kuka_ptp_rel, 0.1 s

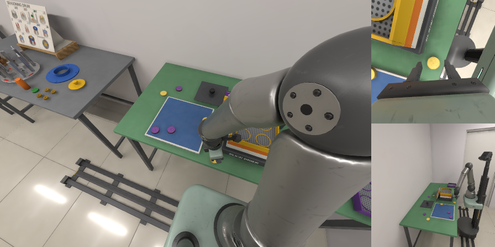R joints -40 13 0 145 -32 32 136, 288 130 69, 11 -27 -95, -92 -39 0, 57. Torso joints 507. Base. Camera -1 175 686, 53 20 -83, 36 -93 0

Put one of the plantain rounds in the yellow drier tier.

PTP_REL {A1 -2.97, A2 1.44, A3 -3.11, A4 0.27, A5 -0.25, A6 -1.86, A7 0.59}
